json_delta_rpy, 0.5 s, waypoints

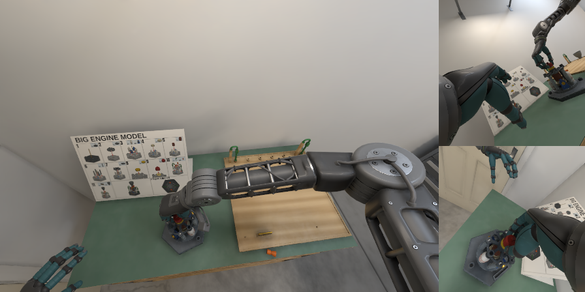R 405 107 153, 0 0 -100, 13 99 0, 23, tips 15 27 124, 24 65 126, 6 65 125, -10 43 56. L 299 376 150, 64 -42 -64, -55 34 -76, 96, tips 15 12 123, 21 -106 124, 4 -106 125, -13 -107 122. Base. Camera 235 -9 721, 62 -8 -78, -12 -99 0

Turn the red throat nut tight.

{"right": {"position": {"x": 0.0, "y": -0.7, "z": 0.0}, "rotation": {"roll": 0.3, "pitch": -0.3, "yaw": -45.8}, "grip": 0.08, "thumb": {"thumb_x": 2.5, "thumb_y": 14.9, "thumb_z": -4.0}, "index": {"index_x": -1.4, "index_y": -10.2, "index_z": -2.9}, "middle": {"middle_x": -0.1, "middle_y": -6.1, "middle_z": -2.1}, "ring": {"ring_x": 0.0, "ring_y": -0.4, "ring_z": 0.2}}, "left": {"position": {"x": 0.3, "y": -0.4, "z": -0.1}}, "base": {"forward": -0.2, "left": 0.0, "turn_left": 0.0}}
